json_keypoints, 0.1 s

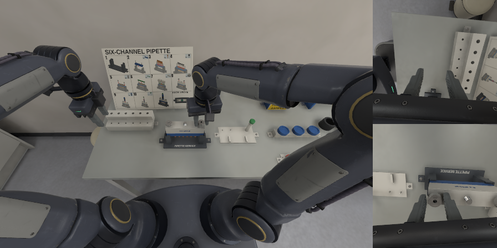R 370 -98 935, -1 0 -100, -5 100 0, 32. L 396 265 977, 0 0 -100, 100 -9 0, 42. Base. Head -6 55. Camera 43 -6 1408, 56 -6 -82, -10 -100 0
{"right": {"points": [371.1, -97.9, 1055.1, 371.8, -123.7, 935.1, 369.1, -72.0, 935.1]}, "left": {"points": [396.3, 265.8, 1096.6, 427.1, 262.5, 976.6, 365.1, 268.1, 976.7]}, "base": [0.0, 0.0, 0.000], "head": [-0.098, 0.966]}

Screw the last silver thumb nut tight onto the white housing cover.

{"right": {"points": [371.7, -98.4, 1055.6, 384.6, -120.2, 935.5, 357.2, -76.4, 935.7]}, "left": {"points": [396.4, 265.7, 1096.6, 427.4, 262.4, 976.5, 364.9, 268.1, 976.6]}, "base": [0.1, -0.1, 0.000], "head": [-0.097, 0.966]}
